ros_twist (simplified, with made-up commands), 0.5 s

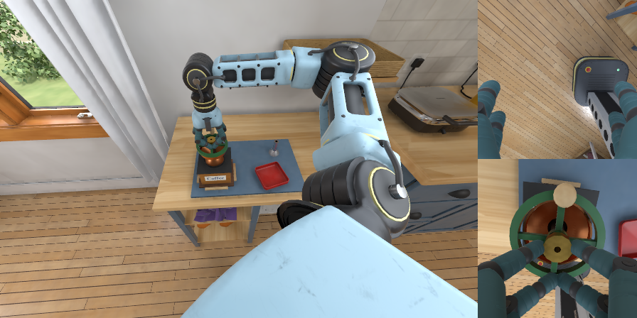R 447 -277 992, 0 0 -100, -57 -82 0, 23, tips 19 -19 131, 19 20 131, -19 6 127, -19 -6 126. L 328 373 1045, 0 0 -100, 0 -100 0, 112, tips 19 66 131, 19 -66 131, -19 -66 131, -19 66 131. Base. Head -46 50. Camera 107 -55 1377, 45 -46 -76, -72 -70 0

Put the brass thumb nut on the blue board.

right_twist: {linear: {x: 0.003, y: -0.032, z: 0.002}, angular: {x: 0.00, y: 0.00, z: 1.88}}
right_gripper: {position: 0.008}
right_thumb: {thumb_x: 0.000, thumb_y: 0.000, thumb_z: 0.000}
right_index: {index_x: 0.000, index_y: 0.000, index_z: 0.000}
right_middle: {middle_x: 0.000, middle_y: 0.000, middle_z: 0.000}
right_ring: {ring_x: 0.000, ring_y: 0.000, ring_z: 0.000}
left_twist: {linear: {x: 0.000, y: 0.000, z: 0.000}, angular: {x: 0.00, y: 0.00, z: 0.00}}
left_gripper: {position: 0.112}
left_thumb: {thumb_x: 0.000, thumb_y: 0.000, thumb_z: 0.000}
left_index: {index_x: 0.000, index_y: 0.000, index_z: 0.000}
left_middle: {middle_x: 0.000, middle_y: 0.000, middle_z: 0.000}
left_ring: {ring_x: 0.000, ring_y: 0.000, ring_z: 0.000}
cmd_vel: {linear: {x: 0.000, y: 0.000}, angular: {z: 0.000}}
head: {pan: 0.00, tilt: 0.00}
